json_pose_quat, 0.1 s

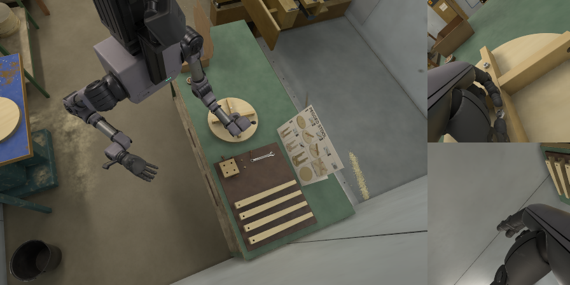R 310 -284 1374, 53 17 83, 81 18 -56, 96, tips 15 -12 123, 26 105 124, 5 106 125, -16 106 122, -40 102 103. L 289 388 928, 0 0 -100, 91 -42 0, 7, tips 15 -31 109, 22 -62 110, 5 -44 74, -11 -40 66, -27 -38 59. Base. Camera 717 -311 2409, -26 31 -92, 67 74 5
{"right": {"position": [0.310, -0.284, 1.374], "rotation": [0.751, -0.244, 0.164, -0.592], "gripper": 0.096, "thumb": [0.015, -0.012, 0.123], "index": [0.026, 0.105, 0.124], "middle": [0.005, 0.106, 0.125], "ring": [-0.016, 0.106, 0.122], "little": [-0.040, 0.102, 0.103]}, "left": {"position": [0.289, 0.388, 0.928], "rotation": [0.001, 0.844, 0.537, 0.001], "gripper": 0.007, "thumb": [0.015, -0.031, 0.109], "index": [0.022, -0.062, 0.110], "middle": [0.005, -0.044, 0.074], "ring": [-0.011, -0.040, 0.066], "little": [-0.027, -0.038, 0.059]}, "base": [0.000, 0.000, 0.000]}

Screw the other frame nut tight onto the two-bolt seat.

{"right": {"position": [0.310, -0.285, 1.374]}, "left": {"position": [0.288, 0.388, 0.928], "rotation": [0.001, 0.851, 0.525, 0.001], "gripper": 0.006, "thumb": [0.015, -0.032, 0.109], "index": [0.022, -0.062, 0.109], "middle": [0.005, -0.043, 0.073], "ring": [-0.012, -0.040, 0.066]}}
